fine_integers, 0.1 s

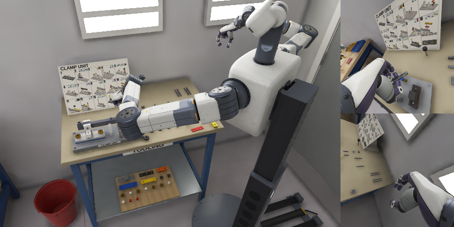R 450 -401 386, 0 -1 -100, 99 17 0, 36, tips 15 21 124, 24 72 125, 6 72 125, -10 40 66, -22 39 59. L 647 236 165, -2 -5 -100, -97 -24 3, 0, tips 18 -35 105, 19 -55 108, 6 -45 63, -10 -42 56, -22 -42 50. Base. Camera -261 879 1015, 51 -58 -63, -74 -67 2
44959,-40086,38565,20180,23990,-41,3560,1474,2147,12439,2380,7205,12520,649,7209,12539,-990,4044,6575,-2158,3887,5925,64712,23580,16537,24380,-19036,197,0,1799,-3512,10541,1881,-5481,10773,640,-4532,6259,-1035,-4221,5605,-2207,-4214,5050,0,0,0

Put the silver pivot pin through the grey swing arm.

44950,-40081,38557,20179,23990,-56,3575,1476,2070,12437,2381,7201,12522,651,7203,12542,-993,4048,6577,-2133,3881,5927,64984,28438,17336,26042,-16895,1,0,1865,-3985,10287,1987,-4924,10468,642,-4534,6252,-1055,-4240,5597,-2168,-4216,5033,2,12,0
